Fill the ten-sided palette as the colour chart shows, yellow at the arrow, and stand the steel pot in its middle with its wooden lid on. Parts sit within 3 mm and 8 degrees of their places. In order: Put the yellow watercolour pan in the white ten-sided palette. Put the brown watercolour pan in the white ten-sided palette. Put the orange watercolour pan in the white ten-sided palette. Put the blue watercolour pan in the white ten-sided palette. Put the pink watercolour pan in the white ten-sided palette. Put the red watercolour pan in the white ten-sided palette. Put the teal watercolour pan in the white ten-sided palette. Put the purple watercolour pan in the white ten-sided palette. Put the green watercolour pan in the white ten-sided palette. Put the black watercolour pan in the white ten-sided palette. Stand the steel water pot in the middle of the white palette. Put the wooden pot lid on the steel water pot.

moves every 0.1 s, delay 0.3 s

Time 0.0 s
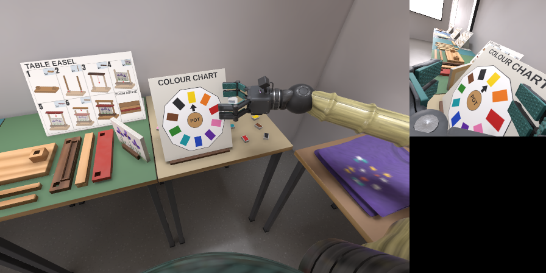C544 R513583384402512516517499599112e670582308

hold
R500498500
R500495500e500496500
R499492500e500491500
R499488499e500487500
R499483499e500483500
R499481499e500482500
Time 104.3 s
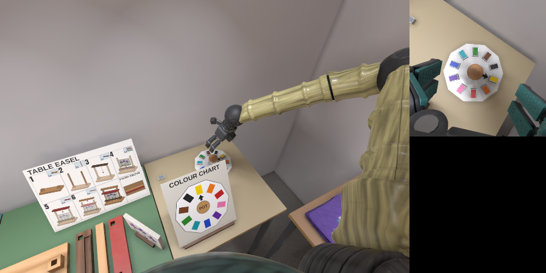C544 R517669422476593527573500568112e623552364

hold
hold
hold
hold
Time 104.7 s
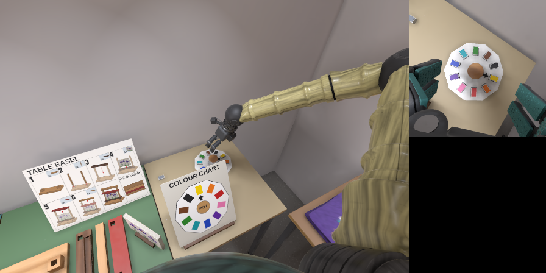C544 R517669422476593526573500568112e623552364

hold
hold
hold
hold
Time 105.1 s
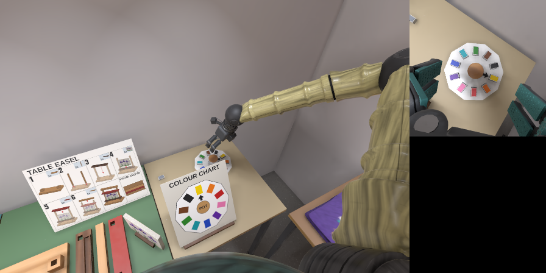C544 R517669422476593526573500568112e623552364

hold
hold
hold
hold
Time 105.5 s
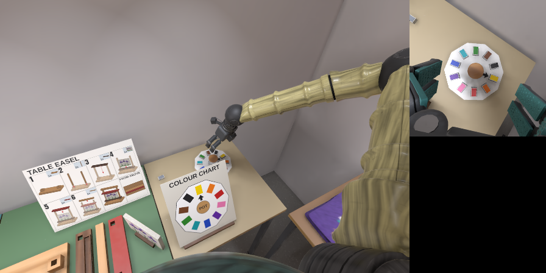C544 R517669422476593526573500568112e623552364

done
